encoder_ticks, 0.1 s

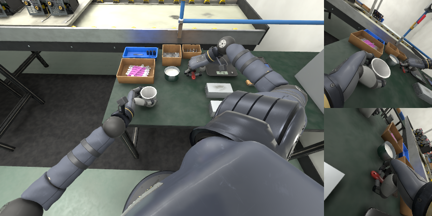R joints -26 61 34 88 94 -69 -70, 400 -569 0, 13 -12 -98, 71 71 0, 6, tips 18 32 106, 19 62 107, 6 44 65, -10 41 58, -21 41 52. L joints 47 5 -83 94 4 -27 123, 420 -278 55, -22 -92 -34, -97 23 0, 57, tips 15 -9 124, 21 -81 126, 5 -81 125, -12 -80 122, -27 -79 109. Torso joints 521. Camera 102 -49 520, 41 -39 -83, -69 -73 0
1753,2747,2437,3053,3123,1259,1247,6,18,32,106,19,62,107,6,44,65,-10,41,58,-21,41,52,2583,2110,1107,3115,2093,1736,3449,57,15,-9,124,21,-81,126,5,-81,125,-12,-80,122,-27,-79,109,521

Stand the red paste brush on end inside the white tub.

1756,2758,2463,3054,3148,1227,1294,0,18,39,103,20,52,103,6,45,63,-10,41,57,-21,42,51,2583,2110,1107,3113,2092,1737,3448,42,14,-21,123,21,-76,125,5,-78,125,-13,-78,122,-28,-78,109,521
